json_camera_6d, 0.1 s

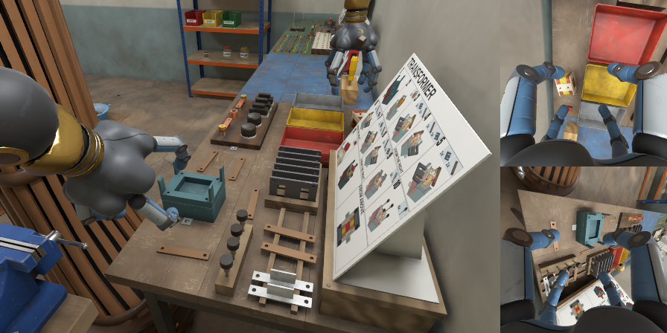R -174 33 518, 12 27 96, 77 -63 7, 113, tips 0 -72 179, 61 0 179, 0 61 179, -61 0 179. L 321 -267 952, 9 85 51, -78 38 -50, 113, tips 0 72 179, 61 0 179, 0 -61 179, -61 0 179. Base. Camera 542, 0 -82 -58
{"right": {"position": [-0.174, 0.033, 0.518], "rotation": [-0.621, -0.730, 0.284, 0.773, -0.630, 0.074], "gripper": 0.113, "thumb": [0.000, -0.072, 0.179], "index": [0.061, 0.000, 0.179], "middle": [0.000, 0.061, 0.179], "ring": [-0.061, 0.000, 0.179]}, "left": {"position": [0.321, -0.267, 0.952], "rotation": [0.622, 0.357, -0.697, -0.778, 0.379, -0.500], "gripper": 0.113, "thumb": [0.000, 0.072, 0.179], "index": [0.061, 0.000, 0.179], "middle": [0.000, -0.061, 0.179], "ring": [-0.061, 0.000, 0.179]}, "base": [0.000, 0.000, 0.000]}

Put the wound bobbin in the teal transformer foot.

{"right": {"position": [-0.181, 0.046, 0.544], "rotation": [-0.578, -0.774, 0.257, 0.800, -0.600, -0.006], "gripper": 0.092, "thumb": [0.000, -0.060, 0.179], "index": [0.048, 0.000, 0.179], "middle": [0.000, 0.048, 0.179], "ring": [-0.048, 0.000, 0.179]}, "left": {"position": [0.355, -0.247, 0.987], "rotation": [0.548, 0.367, -0.751, -0.829, 0.355, -0.432], "gripper": 0.096, "thumb": [0.000, 0.060, 0.179], "index": [0.056, 0.000, 0.179], "middle": [0.000, -0.055, 0.179], "ring": [-0.056, 0.000, 0.179]}, "base": [0.000, 0.000, 0.000]}
